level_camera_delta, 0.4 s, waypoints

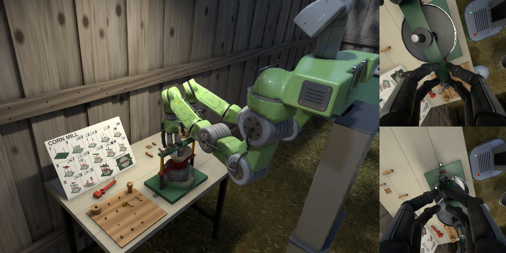R 41 673 1219, 0 100 0, 51 0 -86, 10, tips 18 -14 148, 18 12 147, -18 13 146, -18 -12 147. L -49 672 1083, -1 100 0, 42 0 -91, 9, tips 18 12 146, 18 -13 147, -18 -13 146, -18 15 148. Base. Camera 932, 3 46 89, 100 -7 0

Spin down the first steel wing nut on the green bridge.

R500500530500498501501t500500499i500500500m500500501r500500500 L510500470500501500499t501500500i500500500m500500499r500504501 B500500500
